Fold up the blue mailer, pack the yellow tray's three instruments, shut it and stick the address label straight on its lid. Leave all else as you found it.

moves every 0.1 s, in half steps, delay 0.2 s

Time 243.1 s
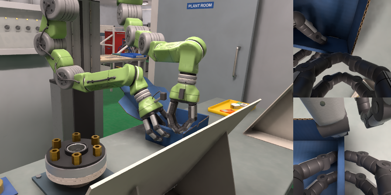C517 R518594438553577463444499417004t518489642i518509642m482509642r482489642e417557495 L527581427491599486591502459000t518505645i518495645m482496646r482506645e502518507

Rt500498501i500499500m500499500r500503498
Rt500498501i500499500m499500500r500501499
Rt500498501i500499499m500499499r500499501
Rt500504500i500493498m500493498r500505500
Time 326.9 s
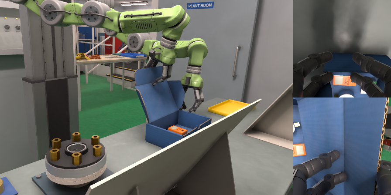C517 R507553481475595519424469558010t519490646i518515646m482515647r482500640e448492486 L545583490492599488581499441030t518523646i518477647m482478646r482522646e488518543

R484484504493500492500t500494501i500501500m500502500r500485506
R482476504492500490500t500495501
R481472507489500489500t500494500i500506500m500506500r500487503 Lr500507502
R482468509486498486500t500496500r500493501 Lm500471504r500508502
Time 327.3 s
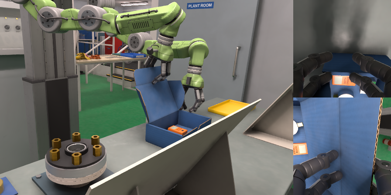C517 R506551481480597515423475558012t519486646i518514646m482514646r482489645e444496489 L545583490491599488581500441030t518523646i518477647m482476646r482520646e488518543

R483468511485498482500i500503500m500503500r500496500e455508523 Lm500472504e492514501
R485468510487500481500m500501500r500501500e456508520 Lr500509502
R489480504491500486500t500504499i500494499m500494499r500507498e473504512 Lm500473504
R494492500t500502500i500499500m500498500r500502500
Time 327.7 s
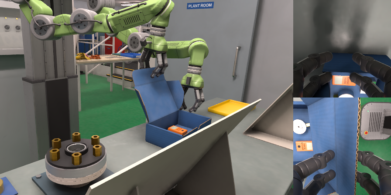C517 R503545483492600505420491559022t519481646i518519646m482519646r482481647e435499493 L545583490491599488581500441030t518523646i518477647m482476646r482521646e488518543

Rt500503499i500495499m500495499r500504499 Lm500473504r500508502
R499500498t500507497i500489496m500490496r500510496
Rt500499501i500501501m500501501r500499501 Lr500509503
Rt500499502i500501502m500501502r500498502 Lm500474505
